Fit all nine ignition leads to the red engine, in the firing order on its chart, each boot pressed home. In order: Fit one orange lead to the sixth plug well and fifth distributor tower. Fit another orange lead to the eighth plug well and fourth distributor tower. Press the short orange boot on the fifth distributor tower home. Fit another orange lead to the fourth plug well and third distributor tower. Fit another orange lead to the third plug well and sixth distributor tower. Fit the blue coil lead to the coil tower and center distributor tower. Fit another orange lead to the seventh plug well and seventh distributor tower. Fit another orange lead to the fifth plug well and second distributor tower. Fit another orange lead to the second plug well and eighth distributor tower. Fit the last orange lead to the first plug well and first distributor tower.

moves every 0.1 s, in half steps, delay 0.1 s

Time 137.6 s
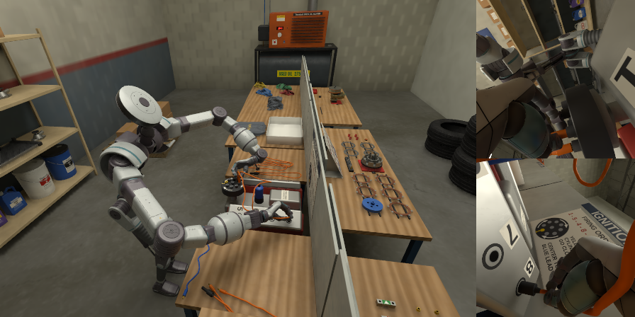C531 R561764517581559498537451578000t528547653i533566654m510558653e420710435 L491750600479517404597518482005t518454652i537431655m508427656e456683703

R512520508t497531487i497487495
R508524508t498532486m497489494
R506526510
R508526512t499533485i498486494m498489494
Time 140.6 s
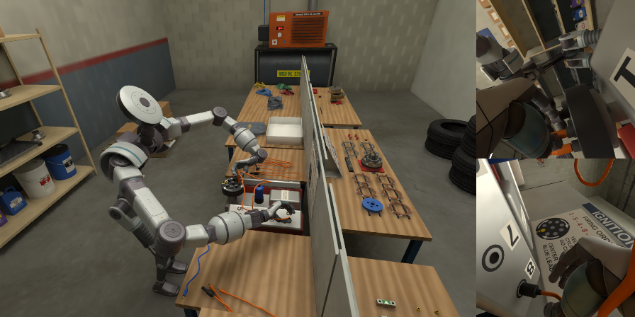C531 R562765518581559499538451578034t522532653i534585655m509586654e420710435 L491750600478517404597518482005t518453652i537430655m508427656e456683704

hold
R498500500
R484492503
R470484505t500499500
R462476503
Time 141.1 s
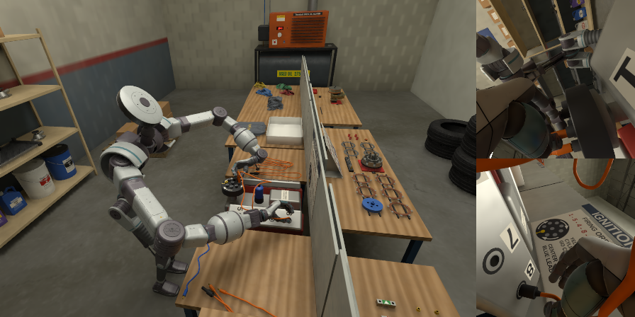C531 R559763518581559499537451578033t522532653i534585655m509586654e419706433 L491750600478517404597518481005t518453652i537430655m508426656e456683704

R462470497500498502500
R465448483500494504500t499499500
R469428471500488506500
R479424463498478510500t497500500
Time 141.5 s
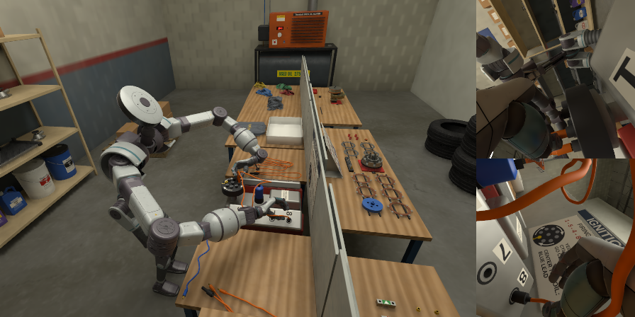C531 R551754516580561502535451580035t524530654i534585655m509586654e415696427 L491750600478517404597519481005t518453652i537430655m508426656e456683704

R489432464497470516500t496501500
R495438462497466520500t494502499
R495434460495466520500t492504498
R491430466491468522500t490505498
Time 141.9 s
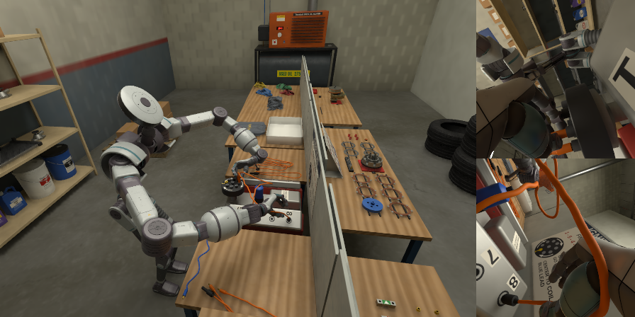C531 R550745511569570517522457587038t527527654i534585655m509586654e412694424 L491750600478517404596519481005t518453652i537430656m508426657e456683704

R493428474487472522500t489506498
R495462484491480518500t495503499
Rt501500500
Rt504498500
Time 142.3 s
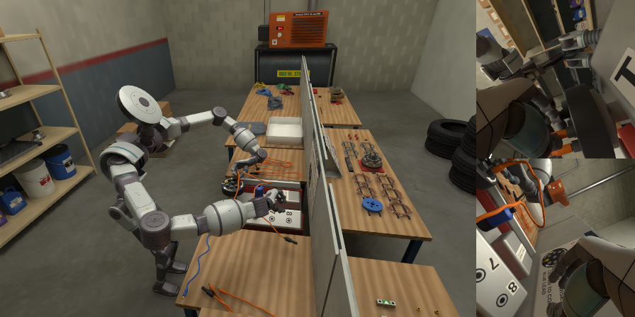C531 R548735507560578521515464592032t517533652i534585655m509586654e414686425 L491750600478517404597518481004t518453652i537430655m508426657e456683703

Rt504498501
hold
hold
Rt501500500
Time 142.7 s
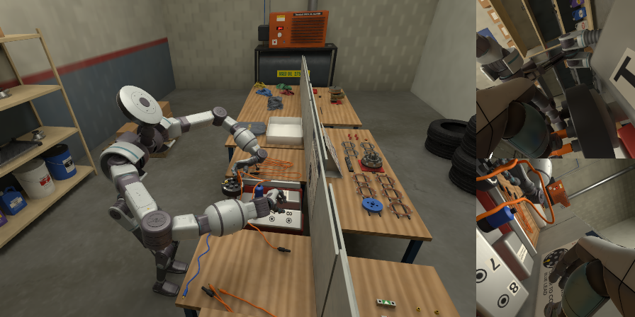C531 R548735508559578521514464592034t521531653i534585655m509586654e415686425 L491750600478517404597518482004t518453652i537430655m508427657e456683704

hold
R503502516494496506500
R503502540483490515500
R504500562475490523500
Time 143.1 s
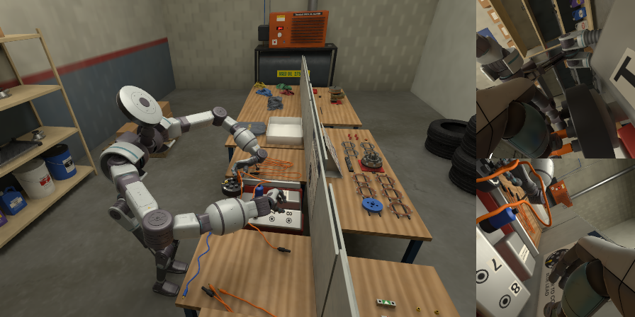C531 R548736511555581520513469594034t521531653i534585655m509586654e419682428 L491750600478517404597518482004t518453652i537430655m508427657e456683704

R504502568469494525500e572408558
R504504570467498523500e570400566 Le502494498
R502506570467502521500e567402576
R502506568467506519500e565404586
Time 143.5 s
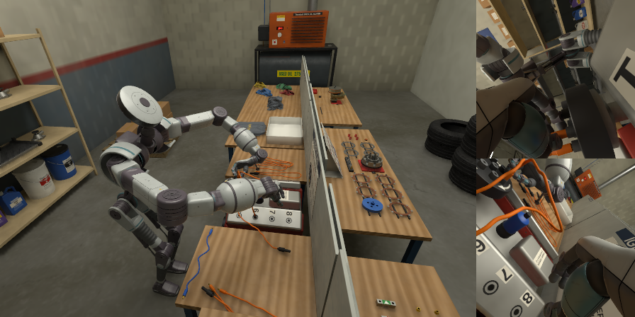C531 R548737523542591504513490599034t521531653i534585655m509586654e429668437 L491750600478517404597518482004t518453652i537430655m508427657e456683703

R502506568465510517500e559404594
R502506572466512513500e556402606
R499510576466516511500e554406622
R499508586470516507500e548420626
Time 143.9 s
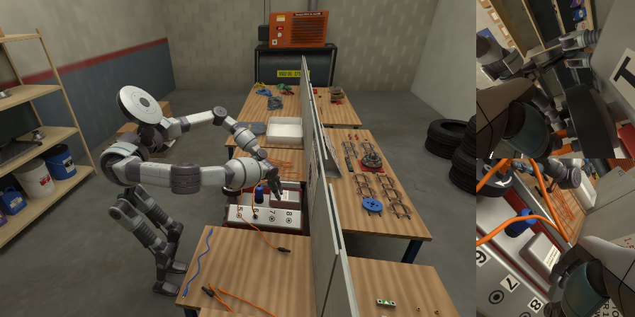C531 R548739538530592475522519596034t521531653i534585655m509586654e445643463 L491750600478517404597518481004t518453652i537430655m508427657e457682703

R497516602478510505500e546456620
R497514602488506504500e539494589
R497512588e530526551
R498510556e519536519
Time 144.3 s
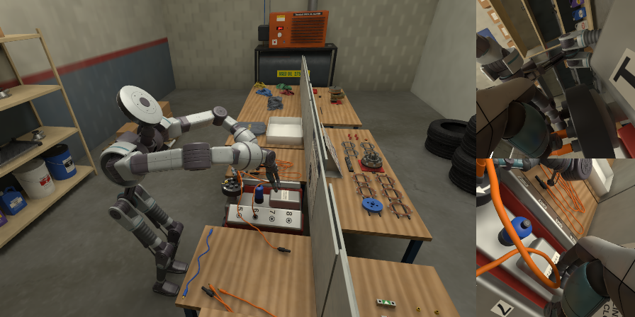C531 R546741558525589463526530592034t521531653i534585655m509586654e453640482 L491750601478517404597518481004t518453652i537430655m508427657e457682703

R499508524
hold
hold
hold
